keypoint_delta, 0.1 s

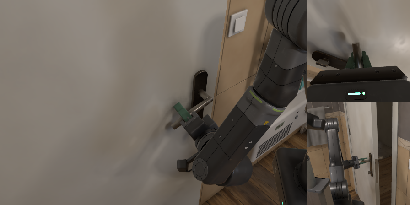R 68 575 648, -44 0 90, -46 -86 -23, 19. Camera 1593, -1 64 76, 100 1 0

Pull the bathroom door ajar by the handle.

R507491452504485500526515512
